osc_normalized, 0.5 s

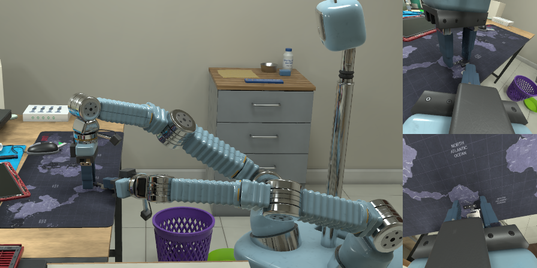R 544 -485 21, -3 2 -100, -75 -67 0, 44. L 514 -437 20, -4 -97 -22, -100 5 -1, 0. Camera 1609 810 701, -73 -61 -30, -64 76 3

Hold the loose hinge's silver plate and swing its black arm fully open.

[0.000, 0.005, -0.007, 0.000, 0.000, 0.000, 0.92, 0.000, 0.000, 0.000, 0.000, 0.000, 0.000, 1.00]
